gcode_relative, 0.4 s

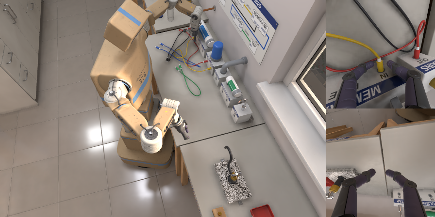R 386 -274 128, 38 1 -92, -24 97 -9, 23, tips 0 -20 146, 0 20 147. L 334 626 51, -4 35 -94, -31 89 34, 30, tips 0 23 146, 0 -23 147. Base. Camera 415 -836 1328, -14 51 -85, 98 17 -6

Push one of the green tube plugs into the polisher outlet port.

T1 G91 G1 X0.0 Y0.0 Z0.0 A0.0 B0.0 C0.0 S24.1
T2 G91 G1 X-9.6 Y-17.9 Z30.8 A-0.6 B-2.0 C-1.8 S30.4
